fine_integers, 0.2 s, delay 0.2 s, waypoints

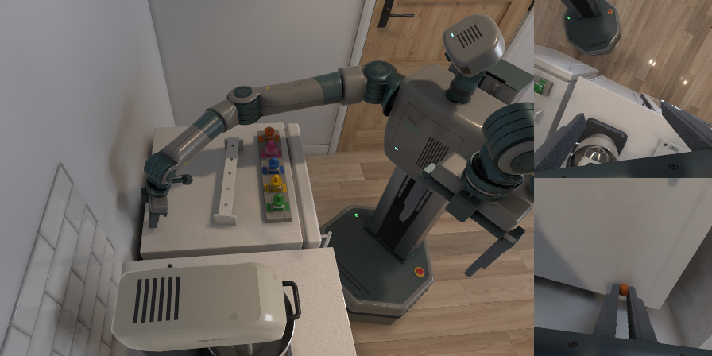R 847 -415 883, 26 -11 -96, 41 91 0, 14. L 538 235 1351, 0 0 -100, 0 100 0, 128. Base. Camera 993 278 1940, -41 -45 -79, -77 64 3
84732,-41492,88272,5972,28017,-787,1388,53844,23485,135074,5,-31393,-12,12800,0,0,0

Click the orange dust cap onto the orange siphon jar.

80980,-41886,90348,6080,27997,-777,709,53792,23485,135090,6,-31408,-11,12800,15,-14,4
